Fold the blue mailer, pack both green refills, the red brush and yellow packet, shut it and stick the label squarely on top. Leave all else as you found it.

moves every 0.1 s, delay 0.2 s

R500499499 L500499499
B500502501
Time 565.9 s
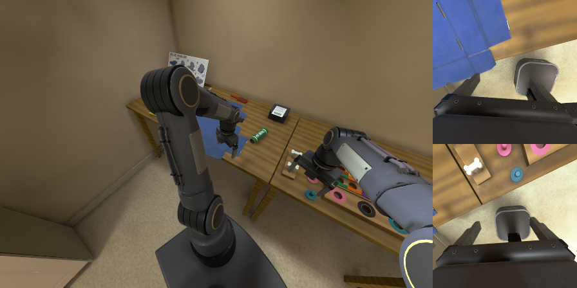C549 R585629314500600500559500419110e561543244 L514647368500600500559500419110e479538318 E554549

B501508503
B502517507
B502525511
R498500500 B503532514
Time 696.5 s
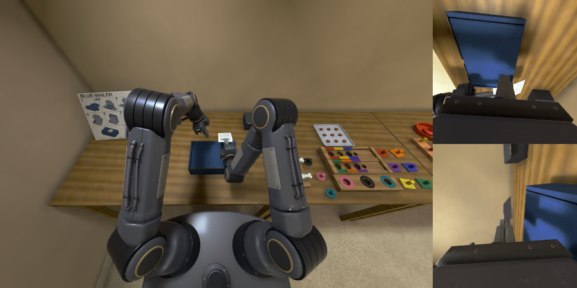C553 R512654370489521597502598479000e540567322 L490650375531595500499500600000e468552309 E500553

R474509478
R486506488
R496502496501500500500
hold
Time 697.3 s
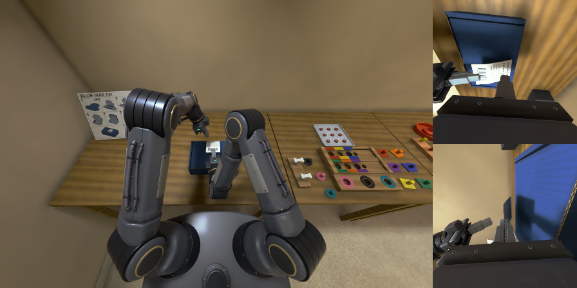C553 R497659358489517598502598483000e522576322 L490650376531595500499500600000e468552309 E500553

R500517490495500500500 L512520494
R500516490492500500500 L513522495
R500514492489500500500 L512522496
R501510494489500500500 L508523496
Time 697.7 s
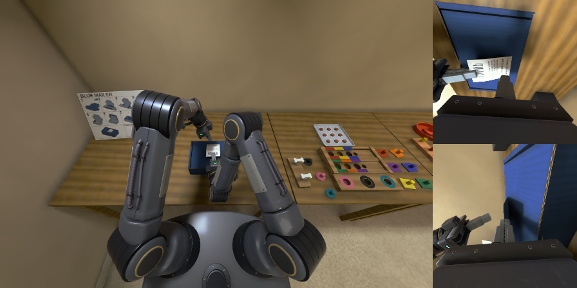C553 R497665355489524596502597476000e521579324 L494658374531595500499500600000e470555310 E500553

R500506495491500500500 L504524497
R500502497494500500500 L501522498
L500518499
L500512499
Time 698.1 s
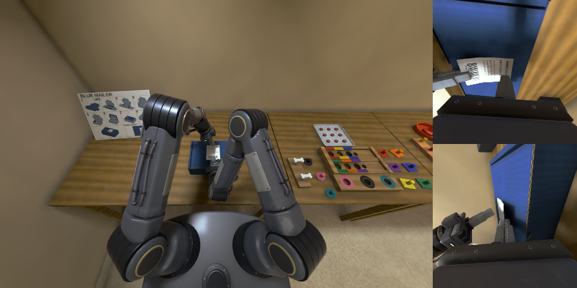C553 R497669353489538592502592462000e525577324 L497668373531595500499500600000e473559314 E500553

L500508500
R500500499 L500505500
hold
hold
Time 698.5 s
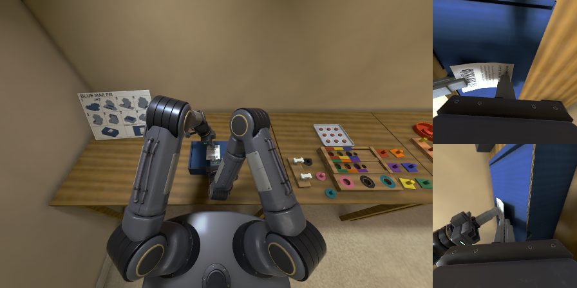C553 R497669353489539591502592461000e526576324 L497672373531595500499500600000e473562317 E500553

hold
R500498499500500500514
R500496499
hold
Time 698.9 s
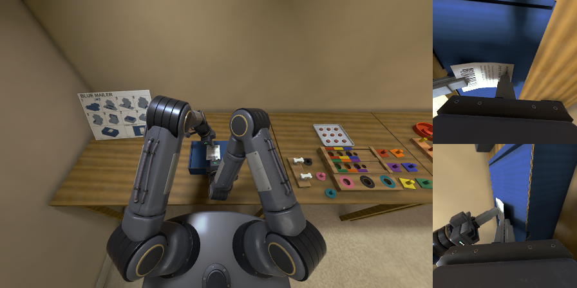C553 R497669353489539591502592461000e526576324 L497672373531595500499500600000e473562317 E500553

R501497496
R503488482498500500500
R507478469495500500500 L500503497
R522474476493500500500 L500494484
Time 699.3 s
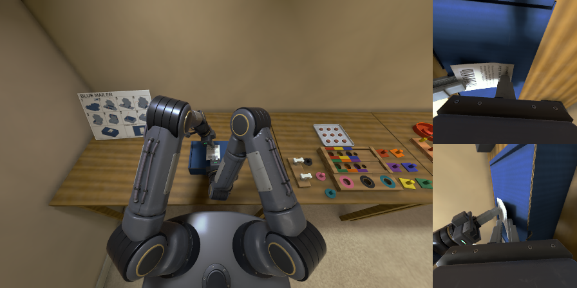C553 R498668352489539591502592461014e526575324 L497672373531595500499500600000e473562317 E500553

R536476491492500500500 L500486472
R543478499492500500500 L501490474
R542480500492500499500 L501503481
R536483501493500499500 L500512489
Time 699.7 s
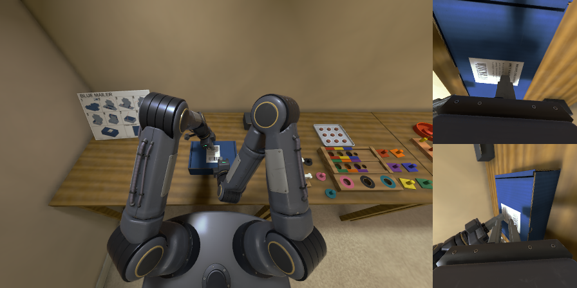C553 R509657344489549586502587451014e538561318 L497669366531595501499500600000e472557312 E500553

R528487500495500500500 L499512496
R523490500495500500500 L500508499
R522490501495500500500
R522490502496500500500
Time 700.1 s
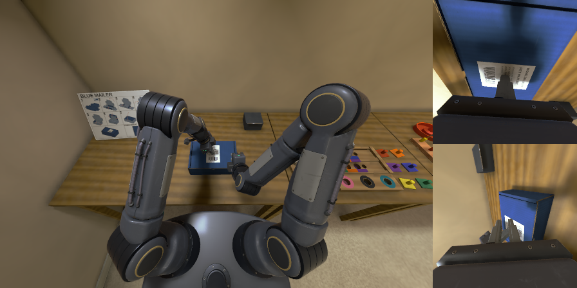C553 R523651344489557581502582443014e559547305 L497672362531595500499500600000e472557312 E500553

R521491501496500500500
R517492500496500500500
R513494500 L500503498
R507496500499501500500 L500494489
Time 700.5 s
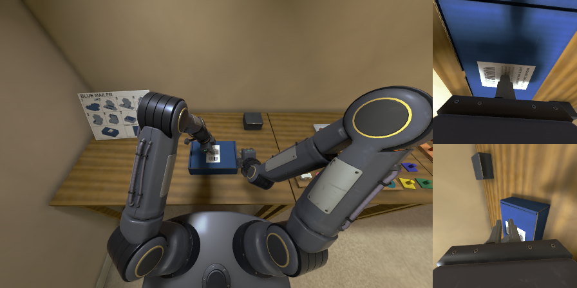C553 R532647345488562577503578437014e571541292 L497672363531595500499500600000e472557312 E500553

R502498500 L500485479
L500488477
L500500479
L500508488
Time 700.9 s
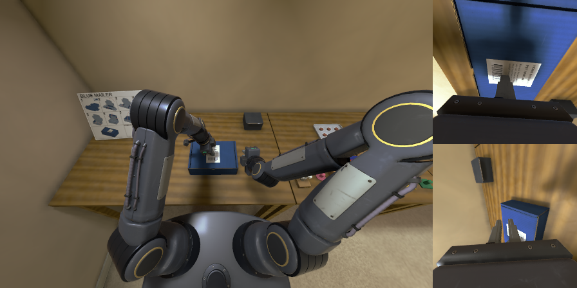C553 R535646345489564576502577436014e574539286 L497669357531595501499500600000e471553309 E500553

L500510495
L499509498
L499506499
L500504499
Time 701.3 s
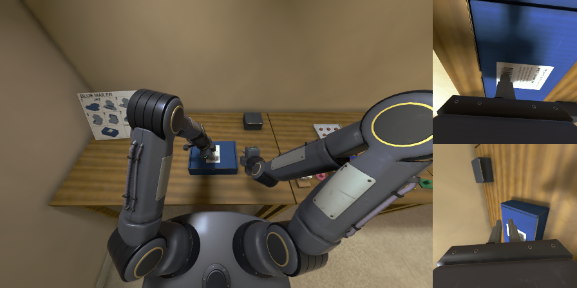C553 R535646345489564576502577436014e574539286 L497672353531595500499500600000e470552308 E500553

hold
hold
R512487502500500500540 L499490499500500501540
R524475504500500500540 L497475499500500500540
R529469503500500500540 L488460497500500500540
